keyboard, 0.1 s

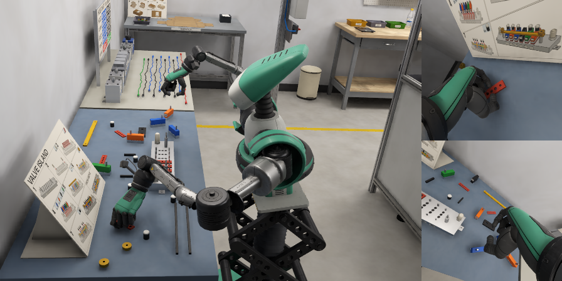R -122 673 1812, 0 100 -2, -100 0 -9, 12, tips 17 27 106, 17 66 108, 6 43 74, -10 40 66, -21 40 59. L -228 902 1166, 0 100 0, 58 0 82, 7, tips 18 -30 106, 18 -62 107, 6 -44 72, -10 -40 64, -21 -39 58. Base. Camera 897, 3 44 90, 100 -7 0

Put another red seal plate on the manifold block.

L> r5 x7 thumb 0 -1 0 index 0 1 0 middle 0 0 -1 ring 0 0 -1 little 0 -1 -1
